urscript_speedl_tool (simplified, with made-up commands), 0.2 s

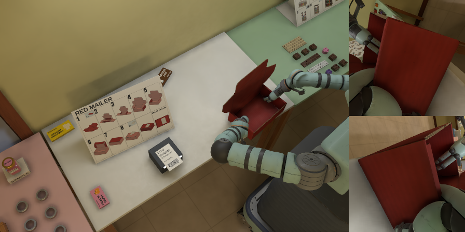R 462 1603 1002, -22 88 42, -77 11 -63, 4, tips 11 33 104, 18 49 102, 4 50 102. L 287 1602 850, -33 88 34, -74 -2 -67, 8, tips 12 -26 104, 17 -45 103, 3 -48 103. Base. Camera 2404, -1 87 49, 100 1 0

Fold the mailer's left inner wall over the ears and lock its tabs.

right: speedl(in_tool([-0.020, -0.076, 0.019, 0.09, 0.01, 0.14]), a=5)
right: rq_move(255)
right: set_thumb([0.000, 0.000, 0.000])
right: set_index([0.000, 0.000, 0.000])
right: set_middle([0.000, 0.000, 0.000])
left: speedl(in_tool([-0.051, -0.077, 0.027, 0.09, 0.02, 0.16]), a=5)
left: rq_move(255)
left: set_thumb([0.000, 0.000, 0.000])
left: set_index([0.000, 0.000, 0.000])
left: set_middle([0.000, 0.000, 0.000])
set_base([0.000, 0.000, 0.00])
